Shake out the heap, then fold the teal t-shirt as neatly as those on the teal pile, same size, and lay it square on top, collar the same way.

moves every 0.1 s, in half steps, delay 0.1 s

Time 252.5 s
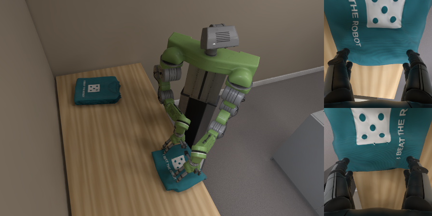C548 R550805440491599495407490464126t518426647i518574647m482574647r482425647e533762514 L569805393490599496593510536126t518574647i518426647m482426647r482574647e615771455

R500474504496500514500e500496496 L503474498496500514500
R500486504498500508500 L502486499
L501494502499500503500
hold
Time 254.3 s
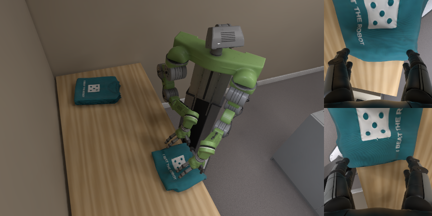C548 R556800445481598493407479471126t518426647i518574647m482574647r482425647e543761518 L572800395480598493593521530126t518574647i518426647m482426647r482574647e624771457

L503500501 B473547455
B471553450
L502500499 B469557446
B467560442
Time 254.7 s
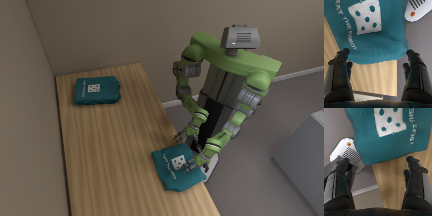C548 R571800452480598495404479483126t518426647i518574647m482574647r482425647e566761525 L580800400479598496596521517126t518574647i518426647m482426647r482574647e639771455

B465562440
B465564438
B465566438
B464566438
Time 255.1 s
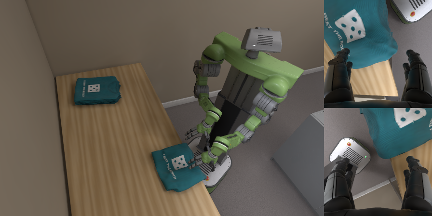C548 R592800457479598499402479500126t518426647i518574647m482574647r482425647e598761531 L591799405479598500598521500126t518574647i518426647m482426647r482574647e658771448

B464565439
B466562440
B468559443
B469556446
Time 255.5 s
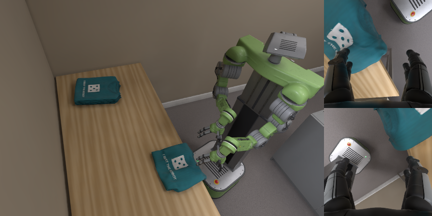C548 R613800459479598503404479517126t518426647i518574647m482574647r482425647e632761530 L604799407479598504596521483126t518574647i518426647m482426647r482574647e676771439

B471552450
B473547455
B476540461
B480534467
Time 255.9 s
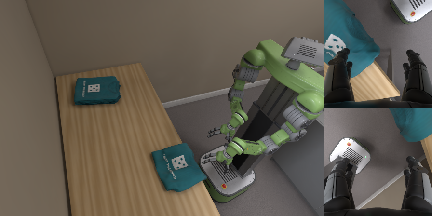C548 R630800457480598506407479531126t518426647i518574647m482574647r482425647e660761525 L613800408480598507593521470126t518574647i518426647m482426647r482574647e690771428

B484527474
B488521480
B492513487
B497506494
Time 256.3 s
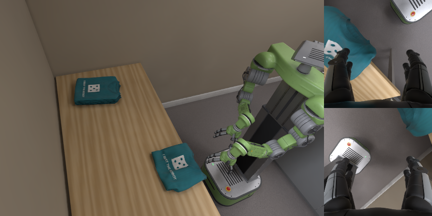C548 R638800456480598507410479537126t518426647i518574647m482574647r482425647e675761521 L618800408480598508591521463126t518574647i518426647m482426647r482574647e697771422

hold
hold
hold
hold
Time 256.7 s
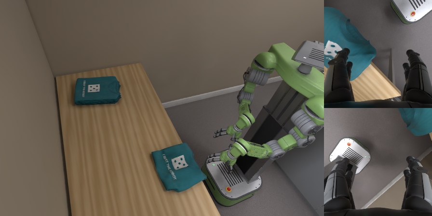C548 R638800456480598507410479538126t518426647i518574647m482574647r482425647e677761520 L618800408480598508590521463126t518574647i518426647m482426647r482574647e698771421

hold
R497498502500496504500 L504498500500496504500
R489500504502494508500 L504500502500494509500
R479500507503490514500 L506502506502490512500
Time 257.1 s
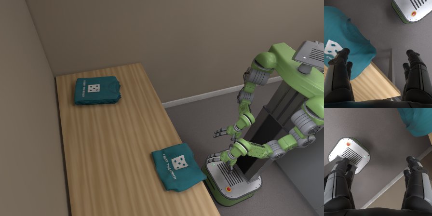C548 R637800456478597507409477536126t518426647i518574647m482574647r482425647e677762520 L618800408478597508591523464126t518574647i518426647m482426647r482574647e698771421

R473502509504486519500 L506502506503486517500
R468504509503482521500 L507504505505482520500
R466506510504482523500 L510506506504482523500
R466508510504480523500 L508508507504482523500
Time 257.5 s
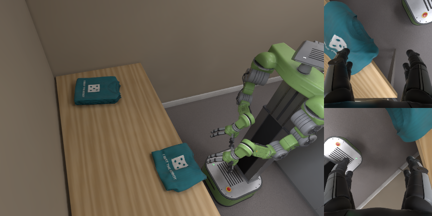C548 R631801457466594507410465526126t518426647i518574647m482574647r482425647e677766521 L619800409466594508590535475126t518574647i518426647m482426647r482574647e705775423

R468508509504480523500 L508508507504480523500
R470508508504482523500 L507510505504480523500
R470510508505482525500 L506510506504480523500
R472510507505480525500 L506510506504480523500
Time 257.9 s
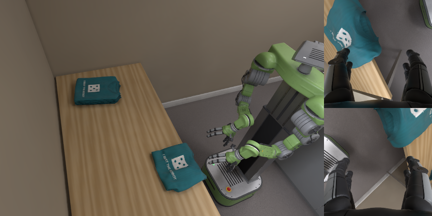C548 R624802459450587504414450513126t518426647i518574647m482574647r482425647e678772525 L620802409450587504586550488126t518574647i518426647m482426647r482574647e717779426

R474510508505480525500 L506512506504482523500
R474512508502482524500 L506512506502482524500
R476514507500482525500 L506512506500482525500
R478514506498482524500 L506514506499482526500
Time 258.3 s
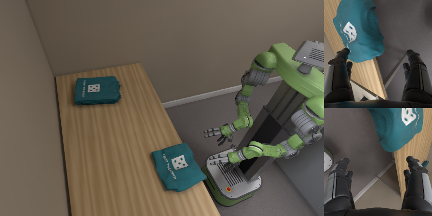C548 R617804460436577499423436500126t518426647i518574647m482574647r482425647e680776531 L620804410437577499577563501126t518574647i518426647m482426647r482574647e729781429

R480516505496482525500 L505516504496484525500
R481518506494484526500 L505518504494484526500
R481520506494484526500 L506520506494482526500
R481522506494484526500 L504522507494482526500
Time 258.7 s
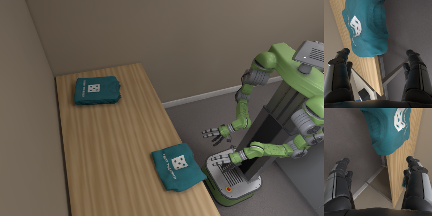C548 R612807461424564489436423493126t518426647i518574647m482574647r482425647e682777539 L621808411425565489564576508126t518574647i518426647m482426647r482574647e742780430

R481524504493482525500 L503524505494484526500
R481526504493482525500 L502526503494484526500
R482526505494484526500 L503526505494484526500
R482528505494484526500 L503528505493484525500
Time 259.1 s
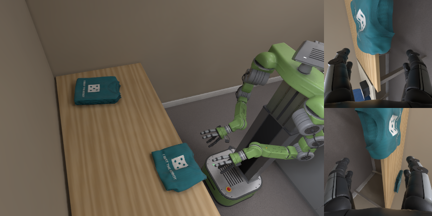C548 R608812461416549477452413489126t518426647i518574647m482574647r482425647e686776547 L621812411416550477548587512126t518574647i518426647m482426647r482574647e750778425

R481530504493484525500 L502528503493484525500
R481532504491488526500 L498528501492486527500
R482534501490492526500 L496530498491492528500
R483538498491496528500 L494532497491496528500
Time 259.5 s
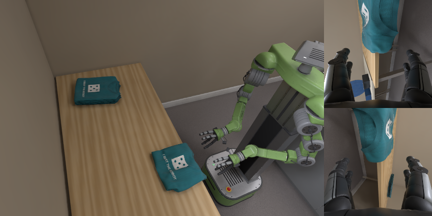C548 R604817462411532467470405489126t518426647i518574647m482574647r482425647e690777550 L621818412412533466531594511126t518574647i518426647m482426647r482574647e750780417

R481538495491498528500 L491536496489498529500
R482536492490500526500 L488536495491500528500
R484536493490500524500 L486534496491500526500
R489528493492500518500 L489528497493500520500
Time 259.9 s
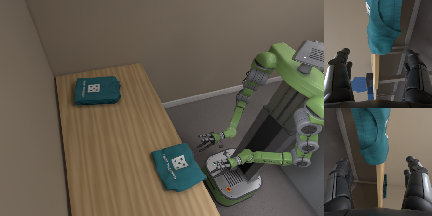C548 R600824461407512465489401495126t518426647i518574647m482574647r482425647e690782545 L619825411408513464512599505126t518574647i518426647m482426647r482574647e745783417

R493520495493498513500 L493520499493500513500
R496510498 L497510499497500506500
R499502498499500503500
R500498500
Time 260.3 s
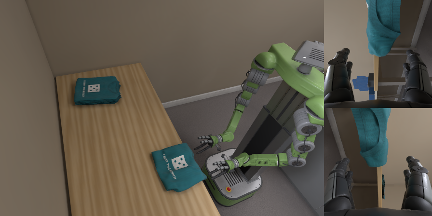C548 R599828460407504464497400499126t518426647i518574647m482574647r482425647e688785540 L618828411407503464503600501126t518574647i518426647m482426647r482574647e740786418

hold
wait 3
R500498500 L497498499
hold
hold
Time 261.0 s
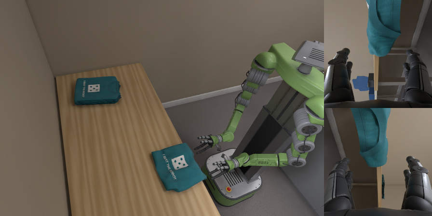C548 R599828460407503464497400499126t518426647i518574647m482574647r482425647e688785540 L618828411407504464503600501126t518574647i518426647m482426647r482574647e740786418

R500500500
hold
R497502499 L497502499
R491506496 L492506498
R480512493 L482512496
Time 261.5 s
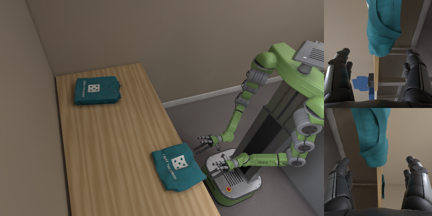C548 R598828459407503464497400499126t518426647i518574647m482574647r482425647e688785540 L617828411407504464503600501126t518574647i518426647m482426647r482574647e740786419

R472518491 L474518494
R465518487 L466516492
R462512485 L460512490
R459506484 L458506487
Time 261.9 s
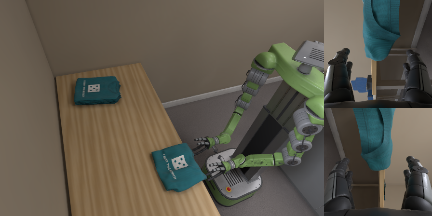C548 R592831457407503464497400499126t518426647i518574647m482574647r482425647e687787534 L611831409407503464503600501126t518574647i518426647m482426647r482574647e734788421

R459502484 L457502485
R458500482 L457500485
R458500482 L456500483
R458498482 L458500482500500500500
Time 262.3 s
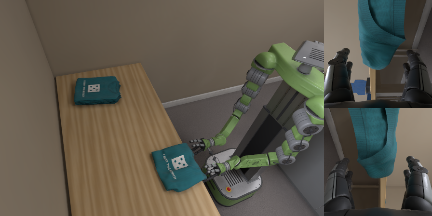C548 R583832454407503464497400499126t518426647i518574647m482574647r482425647e684789527 L602832406407503464503600501126t518574647i518426647m482426647r482574647e726789424

R459498484 L461498483
R465498487 L466498485
R474500490 L475500489
R485498494 L486498492
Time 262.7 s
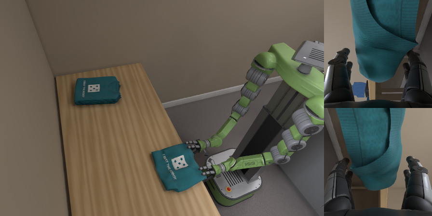C548 R575832450407503464497400499126t518426647i518574647m482574647r482425647e679789521 L593832403407503464503600501126t518574647i518426647m482426647r482574647e719790425

L494498497
L500498500
hold
hold
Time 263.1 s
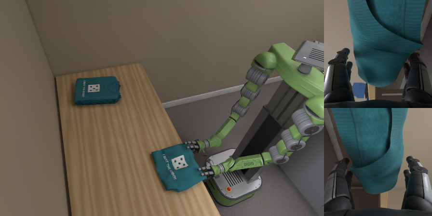C548 R573832450407504464497400499126t518426647i518574647m482574647r482425647e678790519 L592832402407503464503600501126t518574647i518426647m482426647r482574647e716790425

R500500500
Rt500503500i500497500m500497500r500503500 Lt500497500i500503500m500503500r500497500
Rt500509500i500491500m500491500r500509500 Lt500491500i500508500m500508500r500492500
R503496501t500512500i500489500m500489500r500512500 L503496501t500489499i500511499m500511499r500488500
R505496502t500510499i500490499m500490499r500510499 L504494502t500490499i500510499m500510499r500489500
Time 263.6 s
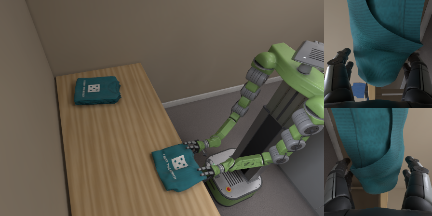C548 R573832450407504464497400499124t518430647i518570648m482570647r482430647e678790519 L592832402407503464503600501124t518570647i518430648m482430648r482570647e717790425

R505494502t500508499i500490499m500490499r500510499 L504494502t500493499i500510499m500510499r500489499
R505494502t500506500i500490500m500490500r500511500 L505494502t500494500i500511500m500511500r500489500
R505494502t500505500i500489500m500489500r500512500 L505494502t500495500i500512500m500512500r500489500
R506494503t500506500i500489500m500488500r500512500 L505494502t500494500i500512500m500512500r500488500
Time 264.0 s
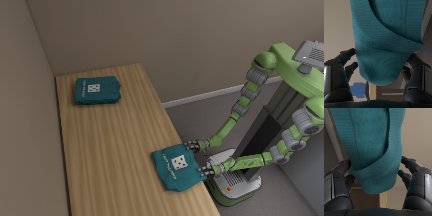C548 R574831450407504464497400499098t518442646i518556647m482556647r482444647e679789520 L593831402407503464503600501098t518558646i518444647m482444647r482555647e718790425

Rt500507500i500489500m500489500r500512500 L504494502t500493500i500512500m500512500r500488500
R504494502t500508500i500489500m500489500r500512500 L505494504t500492500i500512500m500512500r500488500
R504494502t500508500i500489500m500490500r500505500 L506494503t500491500i500505500m500505500r500495500
R505494502t500509500i500495500m500495500r500505500 L505494502t500491500i500505500m500505500r500495500
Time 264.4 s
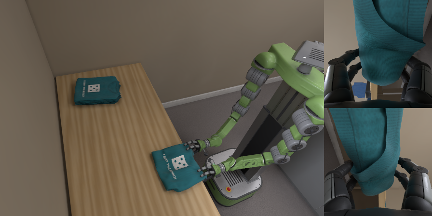C548 R575830450407504464497400499078t518450646i518544647m482543647r482459647e679789521 L593830403407503464503600501076t518550647i518458647m482458647r482541647e719790425

R505494502t500509500i500495500m500496500r500503500 L505494502t500491500i500504500m500504500
R505494502t500504501i500499500m500498500r500501500 L504494502t500500501i500502500m500502500r500498500
R504494502t500508499i500482497m500482497r500517497 L504494502500502500500t500491499i500518497m500518497r500482497
R504494502t500518496i500467491m500468491r500531491 L503492501t500481496i500532491m500532491r500468491
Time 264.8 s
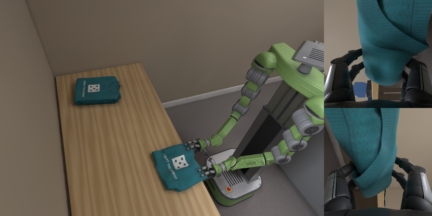C548 R575829451407504464497400499063t518461647i518539647m482538647r482463647e680789522 L594829403407503464503600501062t518540647i518462647m482462647r482537647e720790425

R504494502t500523494i500463488m500464488r500535488 L504494500t500475494i500536488m500536488r500465488
R506500503t500514497i500475493m500477493r500519495 L507500501t500484496i500524493m500524493r500480494
R506504503t500504501i500484497m500485497r500511499 L505502502t500495500i500515497m500514497r500488497
R505506504t500497503i500489499m500491499r500510499 L503504501t500502503i500509500m500508500r500489498
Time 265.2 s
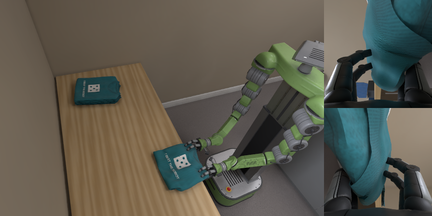C548 R576827451407502464498400500023t518482642i518521644m482518643r482481644e681789522 L595827403407502464502600501019t518518642i518482643m482482643r482519644e721790425

R501504502t500496503i500494500m500495501r500508499 L500506500t500504503i500504501m500504501r500500502
R498504501i500495500 L500504500i500503501m500503501r500501502
R498502501i500496500m500497501r500499502 L500500500t500502501i500502501m500503501r500501502
R500500500i500497500m500498500r500498501 L499498498i500501501m500502501r500501502
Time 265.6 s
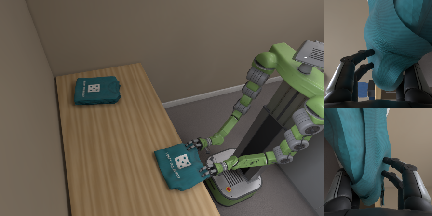C548 R577826451407503464497400499024t518478645i518518645m482516645r482488644e682789523 L596826404407503465503600501020t518521645i518485645m482484645r482512644e723790425

R500500500t500499500i500497500m500498500r500498501 L499498498t500501501m500501501r500501501
Ri500498500m500499500 L497498499
R498498501t500499501r500499501 L498498501
hold
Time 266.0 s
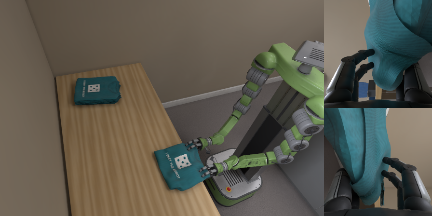C548 R577826451407503464497400499025t518477646i518518646m482515646r482485645e682789524 L596826404407503465503600501021t518522646i518485646m482484646r482514646e723790425

Ri500499500m500500501
Li500500501
hold
Ri500498500m500499500 Lt500501500
hold
Li500501499
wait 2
Rt500502499i500495499m500496499r500503499 Lt500497500i500503499m500503499r500497500
R499500498t500510497i500484495m500485494r500514495 L500498500t500489497i500515495m500514495r500486495
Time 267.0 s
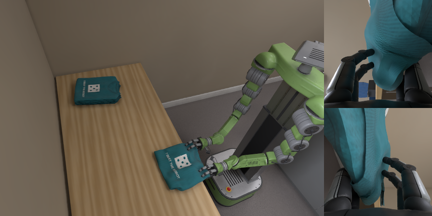C548 R577825452407503464497400499026t518477647i518518646m482516647r482485646e683789524 L596826404407503464503600501023t518523646i518484646m482484646r482514646e723790425

R499498498t500519492i500472487m500473486r500526487 Lt500481493i500526487m500526487r500475487
R500498500t500521491i500468483m500469483r500529484 L499498498t500477489i500534480m500534480r500468480
R501502502t500516493i500470483m500469482r500527485 L499500498t500482491m500534480r500470481
Rt500514494i500469483m500468482r500527485 Lt500485493
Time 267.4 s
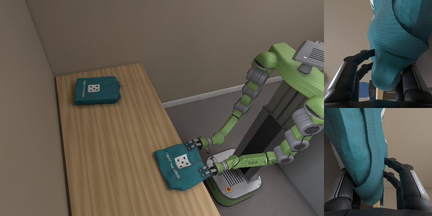C548 R577824451407503464497400499006t518489642i518511645m482511645r482493643e682788524 L596824404407503464502600501003t518510642i518491644m482488645r482507643e723790425

R500504500t500514494i500468482m500467481r500528484 L502502499r500470483
R501502502t500515493i500467481m500466480r500529483 L502500499499498498500i500531482m500534481
R501500502 L500498500
Ri500467480r500530482 L500498500t500485493m500534480r500470482
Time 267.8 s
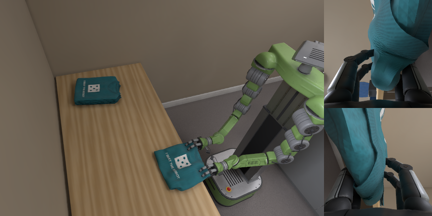C548 R577824451407503464497400499005t518490643i518511645m482511645r482492644e683788524 L596824404407503464503600501003t518510642i518491644m482488645r482507644e724790425

R500502500t500516492m500466479 Li500531481m500535479r500469481
Lt500484492
L500500500i500532480
R501502502
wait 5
R503496501 L502494499502500499500
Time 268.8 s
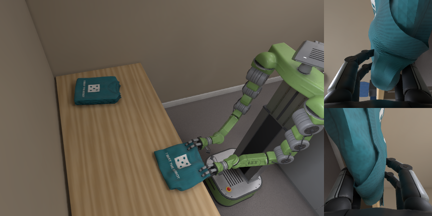C548 R577823451407503464497400499005t518490643i518511645m482511645r482492644e683788524 L596823404407503464503600501002t519510643i518492645m482488646r482508644e724790424

R504488502501498497500 L503484501
R505476502502498496500 L504474500501500497500
R504466502502500496500 L503466501502500495500
R504460502502500495500 L504460500502500495500
